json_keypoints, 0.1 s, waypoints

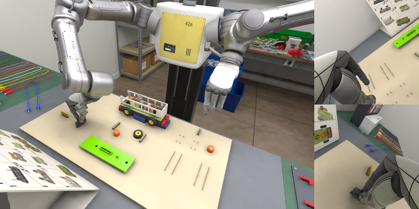R 631 -194 43, 1 -8 -100, 0 -100 8, 0, tips 17 43 134, 18 57 135, 7 47 74, -11 44 66. L 472 257 185, 0 0 -100, -100 1 0, 12, tips 15 -30 134, 16 -71 135, 7 -47 80, -11 -43 71. Base. Camera 943 293 505, -73 -35 -59, -47 88 6
{"right": {"points": [630.5, -184.2, 162.6, 631.2, -184.0, 42.2, 631.2, -203.9, 43.8], "thumb": [17.4, 43.4, 133.8], "index": [18.1, 57.4, 135.0], "middle": [6.7, 47.1, 74.3], "ring": [-10.6, 44.0, 65.8]}, "left": {"points": [472.4, 256.5, 305.0, 456.1, 256.9, 185.0, 488.5, 256.7, 185.0], "thumb": [15.2, -30.3, 133.9], "index": [16.3, -71.1, 135.2], "middle": [6.7, -46.6, 79.7], "ring": [-10.6, -43.4, 71.2]}, "base": [0.0, 0.0, 0.000]}

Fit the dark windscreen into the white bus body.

{"right": {"points": [628.0, -183.0, 176.7, 628.8, -182.4, 56.3, 628.9, -202.4, 57.9], "thumb": [18.1, 53.3, 130.4], "index": [19.6, 48.3, 131.6], "middle": [6.7, 47.1, 71.3], "ring": [-10.6, 45.0, 62.8]}, "left": {"points": [472.6, 256.2, 305.1, 456.7, 256.4, 185.1, 488.2, 256.5, 185.1], "thumb": [14.6, -30.5, 134.0], "index": [16.0, -70.7, 135.2], "middle": [6.6, -46.8, 80.0], "ring": [-10.6, -43.6, 69.7]}, "base": [-0.2, -0.2, 0.000]}
